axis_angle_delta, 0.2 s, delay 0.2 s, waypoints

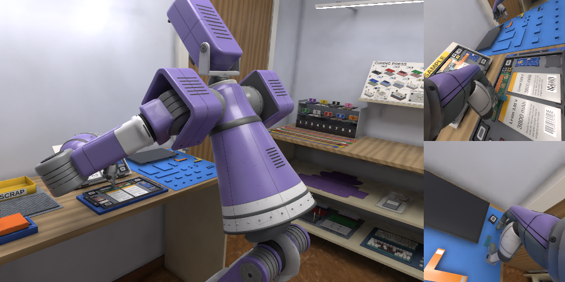R 656 -370 830, 0 5 -100, 98 -18 0, 22, tips 17 21 106, 17 73 108, 6 43 74, -10 40 65. L 470 152 832, 1 0 -100, -71 71 -1, 0, tips 21 -44 80, 18 -46 124, 7 -43 74, -10 -40 66. Base. Camera -536 728 1316, 64 -72 -25, -74 -67 5

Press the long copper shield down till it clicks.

right position: 0.0 0.0 0.0; gripper: 2.2; thumb: 0.0 0.0 0.0; index: 0.0 0.0 0.0; middle: 0.0 0.0 0.0; ring: 0.0 0.0 -0.1
left position: -0.4 -0.1 0.7; rotation: 0.37 0.92 -0.12 0.5; thumb: 0.1 -0.1 0.1; index: -0.1 0.0 0.0; middle: 0.0 0.0 0.0; ring: 0.0 -0.1 0.0
base: 0.0 0.1 0.0
